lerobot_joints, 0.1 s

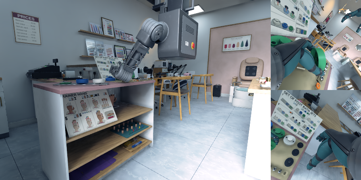R joints 64 60 -33 110 64 -97 34, 542 -333 1101, 0 0 -100, 100 0 0, 96, tips 15 -12 123, 21 106 124, 4 106 125, -13 107 122. L joints 34 8 -35 74 95 -60 8, 524 -110 873, -56 -78 -28, -81 59 0, 83, tips 16 2 125, 23 -96 126, 6 -95 126, -11 -43 55. Torso joints 269. Base. Camera -437 950 916, 65 -75 -15, -76 -65 0
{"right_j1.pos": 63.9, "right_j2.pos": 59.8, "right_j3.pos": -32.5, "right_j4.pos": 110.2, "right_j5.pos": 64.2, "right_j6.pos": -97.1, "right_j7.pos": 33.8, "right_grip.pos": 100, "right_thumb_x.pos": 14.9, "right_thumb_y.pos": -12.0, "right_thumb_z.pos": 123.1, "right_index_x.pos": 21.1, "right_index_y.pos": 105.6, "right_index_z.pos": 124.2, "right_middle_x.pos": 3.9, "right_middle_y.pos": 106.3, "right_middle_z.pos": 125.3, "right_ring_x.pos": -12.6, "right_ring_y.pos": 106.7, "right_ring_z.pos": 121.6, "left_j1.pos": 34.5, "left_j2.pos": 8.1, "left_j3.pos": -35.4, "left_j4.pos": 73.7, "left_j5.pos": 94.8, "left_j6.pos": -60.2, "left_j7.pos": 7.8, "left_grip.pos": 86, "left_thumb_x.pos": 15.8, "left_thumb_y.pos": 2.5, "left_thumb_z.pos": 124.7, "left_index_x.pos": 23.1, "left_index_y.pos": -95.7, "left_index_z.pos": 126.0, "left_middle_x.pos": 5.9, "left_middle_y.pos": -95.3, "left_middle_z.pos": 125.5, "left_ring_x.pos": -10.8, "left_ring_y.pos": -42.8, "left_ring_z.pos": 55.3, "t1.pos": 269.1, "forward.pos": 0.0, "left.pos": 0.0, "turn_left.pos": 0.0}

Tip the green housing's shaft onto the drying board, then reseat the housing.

{"right_j1.pos": 63.9, "right_j2.pos": 59.8, "right_j3.pos": -32.5, "right_j4.pos": 110.2, "right_j5.pos": 64.2, "right_j6.pos": -97.1, "right_j7.pos": 33.8, "right_grip.pos": 100, "right_thumb_x.pos": 14.9, "right_thumb_y.pos": -12.0, "right_thumb_z.pos": 123.1, "right_index_x.pos": 21.1, "right_index_y.pos": 105.6, "right_index_z.pos": 124.3, "right_middle_x.pos": 3.9, "right_middle_y.pos": 106.3, "right_middle_z.pos": 125.3, "right_ring_x.pos": -12.6, "right_ring_y.pos": 106.7, "right_ring_z.pos": 121.6, "left_j1.pos": 32.8, "left_j2.pos": 6.0, "left_j3.pos": -32.9, "left_j4.pos": 70.0, "left_j5.pos": 99.3, "left_j6.pos": -61.4, "left_j7.pos": 4.1, "left_grip.pos": 71, "left_thumb_x.pos": 16.8, "left_thumb_y.pos": -25.5, "left_thumb_z.pos": 125.7, "left_index_x.pos": 22.0, "left_index_y.pos": -79.4, "left_index_z.pos": 127.5, "left_middle_x.pos": 6.0, "left_middle_y.pos": -80.2, "left_middle_z.pos": 124.2, "left_ring_x.pos": -10.8, "left_ring_y.pos": -42.8, "left_ring_z.pos": 55.2, "t1.pos": 269.3, "forward.pos": -0.2, "left.pos": 0.0, "turn_left.pos": 0.0}
